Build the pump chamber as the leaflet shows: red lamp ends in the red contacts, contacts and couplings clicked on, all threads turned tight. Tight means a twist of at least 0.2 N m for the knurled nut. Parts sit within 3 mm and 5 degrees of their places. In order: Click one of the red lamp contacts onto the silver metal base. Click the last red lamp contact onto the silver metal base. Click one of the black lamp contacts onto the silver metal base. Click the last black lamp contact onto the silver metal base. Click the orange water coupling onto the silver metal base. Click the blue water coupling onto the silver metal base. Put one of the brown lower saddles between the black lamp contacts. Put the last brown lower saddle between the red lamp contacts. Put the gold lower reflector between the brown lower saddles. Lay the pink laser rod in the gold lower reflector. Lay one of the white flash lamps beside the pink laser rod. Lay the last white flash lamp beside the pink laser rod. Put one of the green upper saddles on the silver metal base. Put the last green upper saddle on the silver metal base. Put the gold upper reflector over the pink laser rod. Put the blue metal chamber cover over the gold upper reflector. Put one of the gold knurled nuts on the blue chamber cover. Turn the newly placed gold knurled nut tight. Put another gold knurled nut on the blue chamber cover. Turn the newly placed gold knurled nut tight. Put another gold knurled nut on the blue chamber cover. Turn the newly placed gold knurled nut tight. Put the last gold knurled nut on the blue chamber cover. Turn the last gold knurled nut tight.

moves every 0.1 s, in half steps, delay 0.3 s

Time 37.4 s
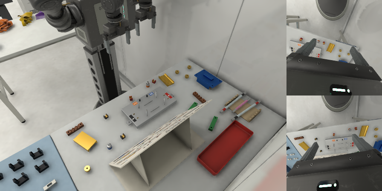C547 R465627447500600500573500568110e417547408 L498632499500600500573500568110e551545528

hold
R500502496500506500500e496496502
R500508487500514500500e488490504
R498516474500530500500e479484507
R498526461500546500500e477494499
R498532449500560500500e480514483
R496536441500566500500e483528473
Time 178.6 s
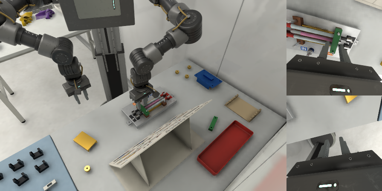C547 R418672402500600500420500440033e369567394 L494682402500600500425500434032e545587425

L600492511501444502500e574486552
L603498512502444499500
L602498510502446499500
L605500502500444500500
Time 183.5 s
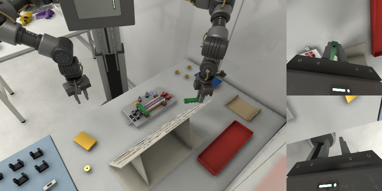C547 R418672402500600500420500440033e369567394 L559674403500600500495500400019e578577453

L401500527503566501500e465494459
L405500525500562500500e465496459
L421508521499550503500e469502466
L442516519501538502500e472510472
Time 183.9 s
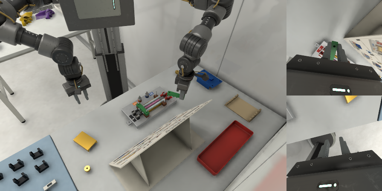C547 R418672402500600500420500440033e369567394 L538674408500600500449500414019e573577446

L468512508500522500500e483512484
L488516504500510500500e492512493
L498510501e496506497
hold
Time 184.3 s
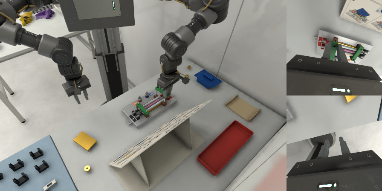C547 R418672402500600500420500440033e369567394 L522676412500600500423500437019e567578440

hold
hold
L498504501
L498510501
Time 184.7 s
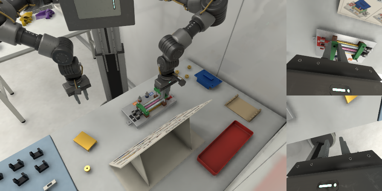C547 R418672402500600500420500440033e369567394 L522677412500600500421500438019e567579440

L500516500
L500522500
L501536502
L500546500
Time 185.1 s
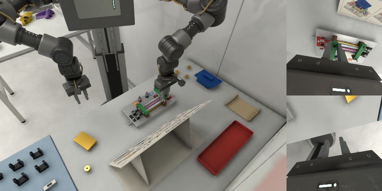C547 R418672402500600500420500440033e369567394 L521679413500600500421500438019e566580440

L498536501
L500520500
L500510500
hold
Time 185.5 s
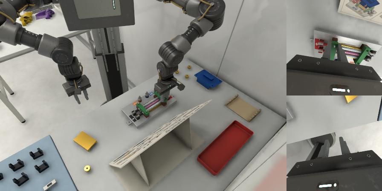C547 R418672402500600500420500440033e369567394 L522687413500600500421500438019e565586440

hold
hold
L500502500500498500513
L500500500
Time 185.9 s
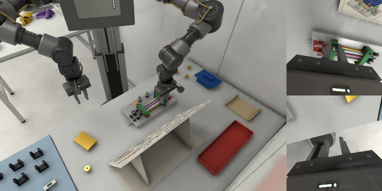C547 R418672402500600500420500440033e369567394 L522688413500600500421500438019e565587440

hold
hold
hold
hold
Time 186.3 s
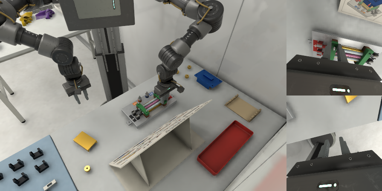C547 R418672402500600500420500440033e369567394 L522688413500600500422500438026e565587440

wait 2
L500490500
L501478497
L509460486500498500500
L517448473500496500500
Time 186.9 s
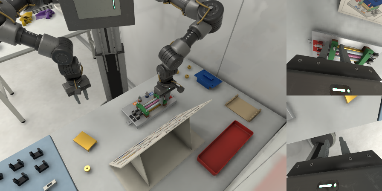C547 R418672402500600500420500440033e369567394 L522688413500600500422500438032e565586440

L526444455500492500500
L533448442500490500500
L528462449
L517476468500496500500
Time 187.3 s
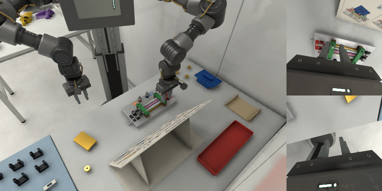C547 R418672402500600500420500440033e369567394 L525678407500600500424500435032e567580440

L507490487
L503496496
hold
hold
